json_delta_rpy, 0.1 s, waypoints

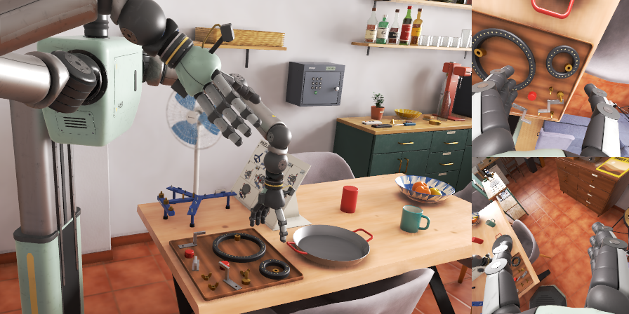R 497 -412 641, 79 9 -60, -4 -98 -19, 126, tips 0 -75 145, 23 74 147, 0 74 147, -23 74 147. L 562 146 147, 0 0 -100, 64 -77 0, 116, tips 0 68 145, 23 -65 147, 0 -65 147, -23 -65 147. Base. Camera 538 -1171 789, -7 95 -29, 99 10 6

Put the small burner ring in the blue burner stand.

{"right": {"position": {"x": 0.0, "y": 0.2, "z": 0.0}, "rotation": {"roll": -0.1, "pitch": -0.1, "yaw": 0.0}}, "left": {"position": {"x": -0.2, "y": 1.5, "z": -5.8}, "rotation": {"roll": -0.3, "pitch": 0.1, "yaw": 0.9}, "grip": 0.78, "thumb": {"thumb_x": 0.0, "thumb_y": -9.0, "thumb_z": 0.0}, "index": {"index_x": 0.0, "index_y": 10.0, "index_z": 0.0}, "middle": {"middle_x": 0.0, "middle_y": 10.0, "middle_z": 0.0}, "ring": {"ring_x": 0.0, "ring_y": 10.0, "ring_z": 0.0}}}
